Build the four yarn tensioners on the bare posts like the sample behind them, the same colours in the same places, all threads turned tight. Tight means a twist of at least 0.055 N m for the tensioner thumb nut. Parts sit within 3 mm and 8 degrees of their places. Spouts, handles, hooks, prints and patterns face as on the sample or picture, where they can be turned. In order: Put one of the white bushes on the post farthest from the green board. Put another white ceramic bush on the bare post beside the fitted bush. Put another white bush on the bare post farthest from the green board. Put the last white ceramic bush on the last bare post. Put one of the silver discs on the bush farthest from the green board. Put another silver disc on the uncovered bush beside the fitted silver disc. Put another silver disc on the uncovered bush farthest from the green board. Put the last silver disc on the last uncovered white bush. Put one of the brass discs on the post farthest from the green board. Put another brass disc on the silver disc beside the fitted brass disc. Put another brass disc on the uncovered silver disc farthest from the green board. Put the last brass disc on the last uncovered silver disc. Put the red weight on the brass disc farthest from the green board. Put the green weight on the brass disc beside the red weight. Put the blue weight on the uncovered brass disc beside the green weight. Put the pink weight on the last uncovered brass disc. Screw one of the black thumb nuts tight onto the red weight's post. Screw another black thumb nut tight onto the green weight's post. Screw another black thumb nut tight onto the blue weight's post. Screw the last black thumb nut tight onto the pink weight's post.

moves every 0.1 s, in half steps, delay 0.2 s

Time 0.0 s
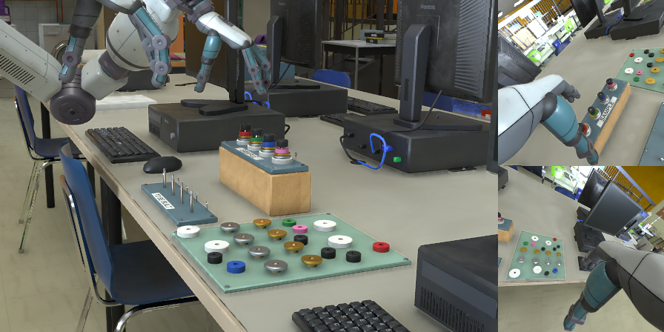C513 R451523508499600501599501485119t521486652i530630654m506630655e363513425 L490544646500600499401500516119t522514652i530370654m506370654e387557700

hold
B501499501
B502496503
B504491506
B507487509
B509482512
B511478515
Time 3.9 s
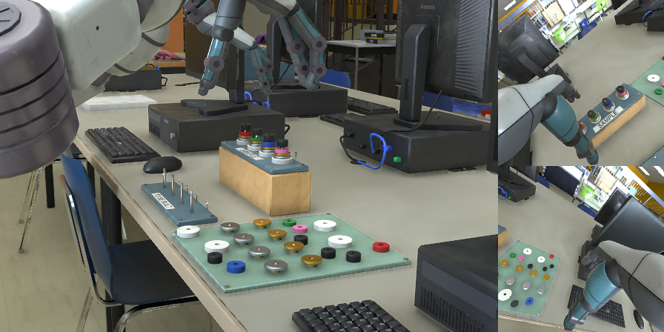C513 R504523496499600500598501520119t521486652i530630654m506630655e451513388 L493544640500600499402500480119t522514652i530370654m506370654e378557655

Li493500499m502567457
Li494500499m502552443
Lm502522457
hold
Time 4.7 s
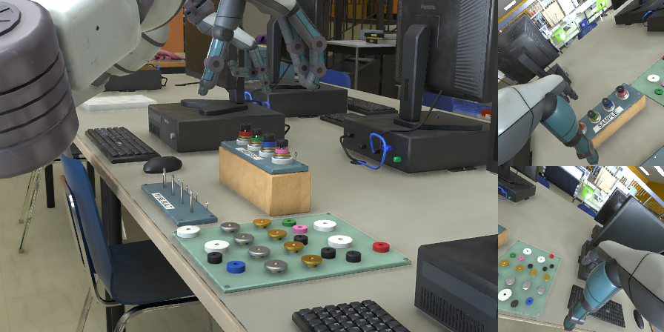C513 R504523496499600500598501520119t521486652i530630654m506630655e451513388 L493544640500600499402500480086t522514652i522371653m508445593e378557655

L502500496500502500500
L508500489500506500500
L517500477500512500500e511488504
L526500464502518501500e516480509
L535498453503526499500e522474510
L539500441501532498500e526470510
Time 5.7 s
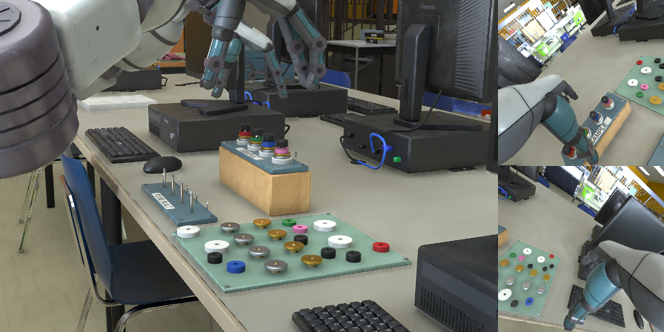C513 R504523496499600500598501520119t521486652i530630654m506630655e451513388 L504544624500600502400500509086t522514652i522371653m508445593e387548658

L537510429498540499500e531448515
L533512436498538499500e527444517
L528516445496536498500e525444516
L525514454496532498500e521444516
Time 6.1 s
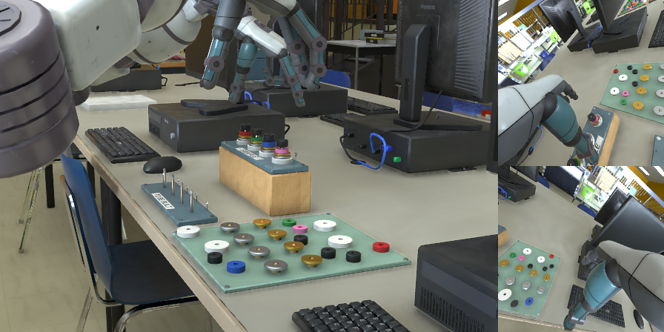C513 R504523496499600500598501520119t521486652i530630654m506630655e451513388 L511545610500600502406500534086t522514652i522371653m508445593e393539660

L522514464496528500500e519444515
L520516472496524500500e515446515
L519516483495520497500e511450513
L515512490495514497500e508456511
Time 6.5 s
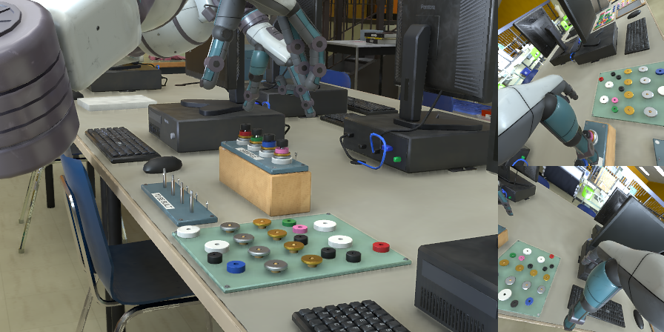C513 R504523496499600500598501520119t521486652i530630654m506630655e451513388 L517549600501600501417500555086t522514652i522371653m508445593e398527663

L513510498496510498500e506460510
L511510501496508498500e504466509
L510508503496508498500e503474506
L505504503e503482504
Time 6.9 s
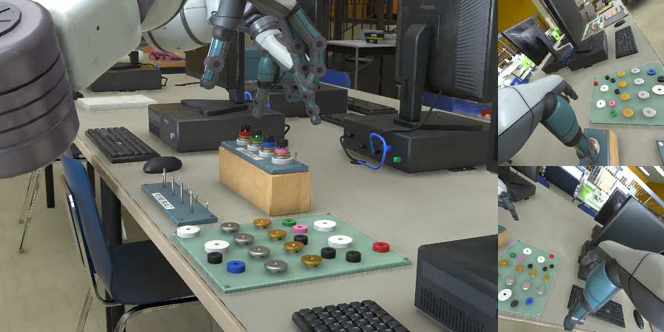C513 R504523496499600500598501520119t521486652i530630654m506630655e451513388 L520552597502600499424502565086t522514652i522371653m508445593e401516665

L504502502e501488503
hold
hold
hold
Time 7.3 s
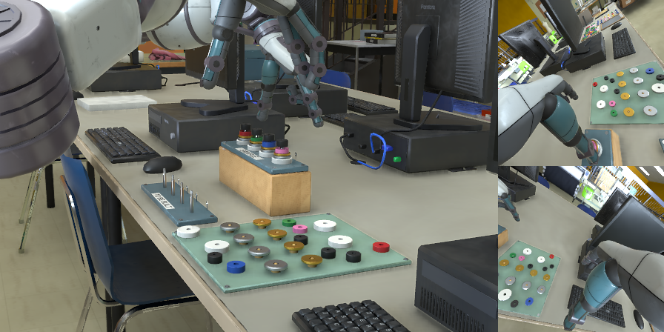C513 R504523496499600500598501520119t521486652i530630654m506630655e451513388 L522553598503600498426503567086t522514652i522371653m508445593e401513666

R499500490 L502506496t500499500i500507502
R495498479 L505512491t500496501i500512502
R494496465 L509518484t500493502i500514502
R494496456 L511522479t500490501i500512500
R493496446 L514530474t500489501i500511500
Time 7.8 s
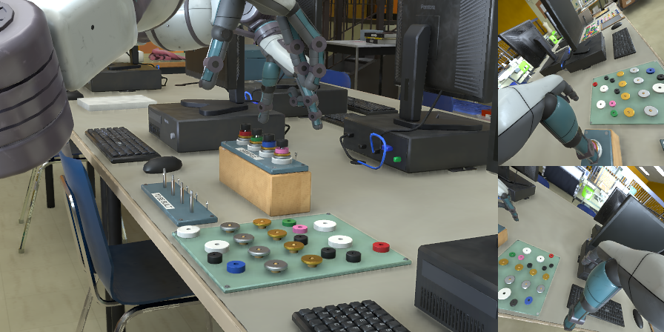C513 R504523494499600500598501520119t521486652i530630654m506630655e448512384 L522554597503600497426504567079t522511652i522380655m508445593e402514665

R490496442 L516536470t499489499i499511499
R490496440 L521544466t500491500i500511494
R491494441 L524550461t500490500i501511488
R491496441e445472450 L524554456t500491499i502510484
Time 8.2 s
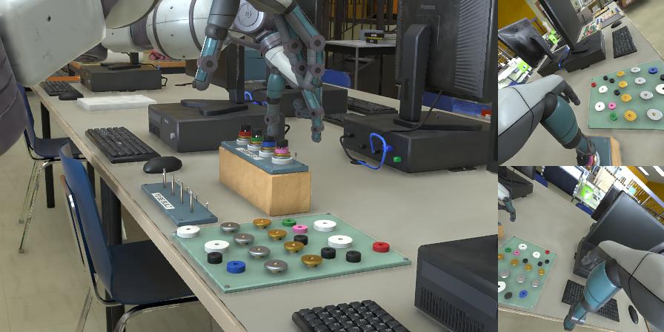C513 R502522484499600500598501520119t521486652i530630654m506630655e441510377 L525560592502600498426503567060t522500654i522393654m508445593e405517662

R492496439 L524554456t500490493i501503492
R491494438 L524552456t501490487i501503492
R490494440 L524556461t502490483i501501496e528522470
R490494442 L522556460t501490491i501504496
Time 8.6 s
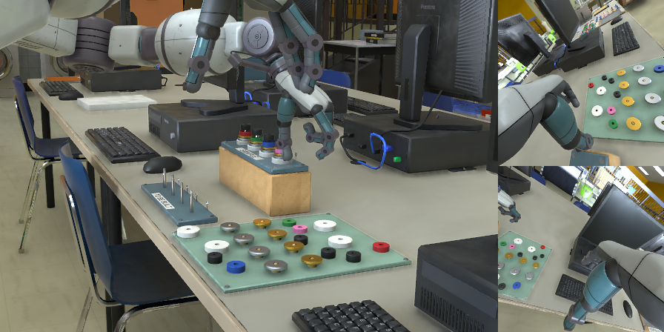C513 R500521471499600500598501520119t521486652i530630654m506630655e430505366 L530570583502600497426503567041t522487652i524406639m508445593e411522656

R491494441 L523554462501502498500t500491502i502509496m500500497
R491496441 L517548468t500501500i500499500m500501500
R490496440 L512540477t501502495m500500501
R490494440 L508530486i499495502
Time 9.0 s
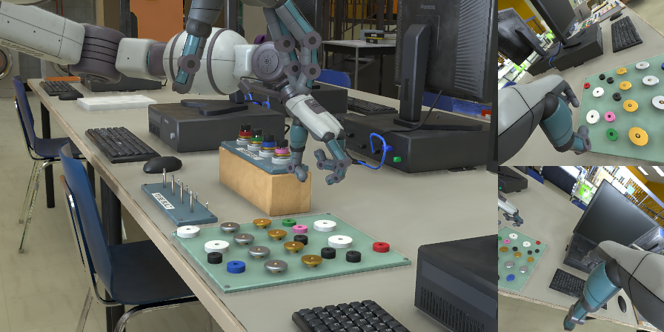C513 R499520459499600500598501520119t521486652i530630654m506630655e417499358 L535582575502600498426503567027t523475639i525410634m508445592e416527649

R490494442 L506526489t501500495
R491494445 L504520493t500500498
R493496451 L504516497
R493496462 L503508499
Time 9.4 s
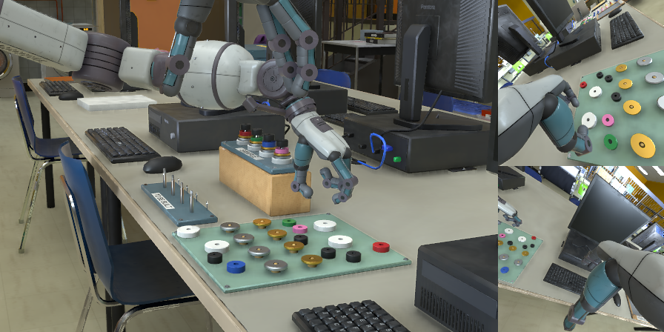C513 R496519446499600501598501520119t521486652i530630654m506630655e403491351 L537589571503600498427503568030t524477634i525408635m508446593e418531645

R496498473 L500504500
R499500486
L500502500
hold
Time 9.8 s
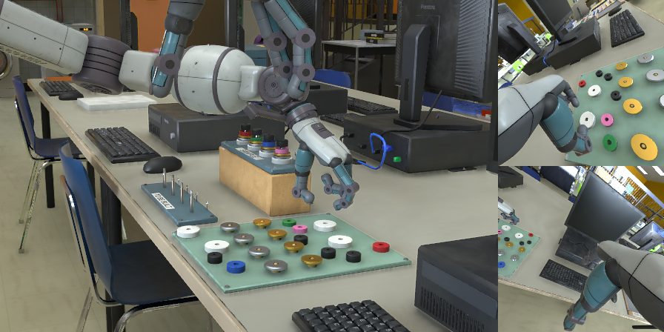C513 R495518438499600501598501520119t521486652i530630654m506630655e394484347 L537592570503600498426503568029t524476633i525408635m508445593e418532644

hold
hold
L501502498
L501508498
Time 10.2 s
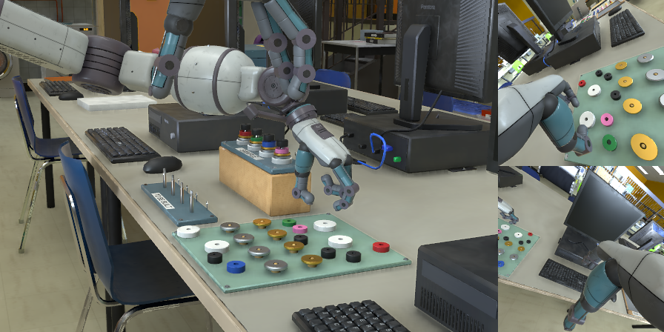C513 R495518437499600501598501520119t521486652i530630654m506630655e393484347 L537592570503600498426503568029t524476633i525408635m508445593e418532644

L502512496
L504512497
L503510499
L503510499
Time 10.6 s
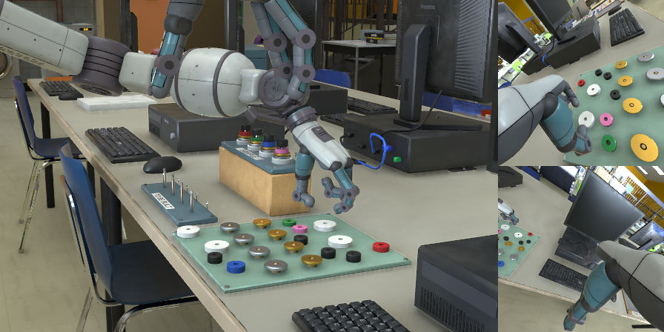C513 R495518437499600501598501520119t521486652i530630654m506630655e393484347 L538593570503600498427503568029t524476633i525408635m508445593e419533644

L503510499
L501512498
L501512498e501498498
L501512498
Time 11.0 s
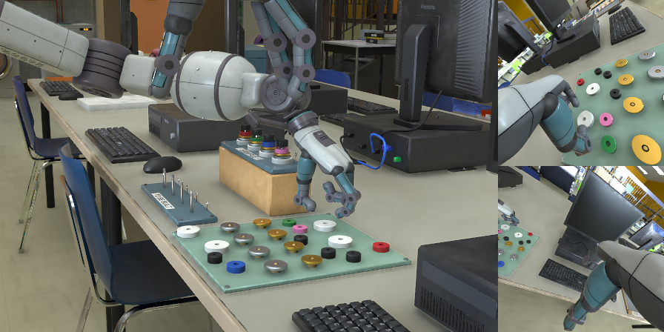C513 R495518437499600501598501520119t521486652i530630654m506630655e393484347 L538596570503600498426503568029t524476633i525408635m508445593e419534643

L502508501
L500512500
L500510500
L500512500
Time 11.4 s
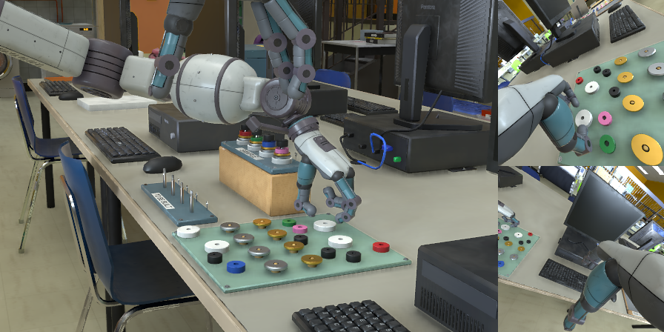C513 R495518437499600501598501520119t521486652i530630654m506630655e393483347 L539598569503600498426504568029t524476633i525408635m508445593e419534642

L500510500
L500510500
L500510500
L500510500
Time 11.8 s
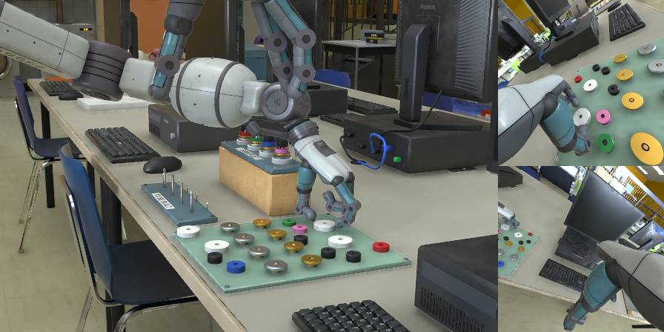C513 R495518437499600501598501520119t521486652i530630654m506630655e393483347 L538600569503600498426503568029t524476633i525408635m508445593e419535641

L501510498
L500510500
L500512500
L500500500
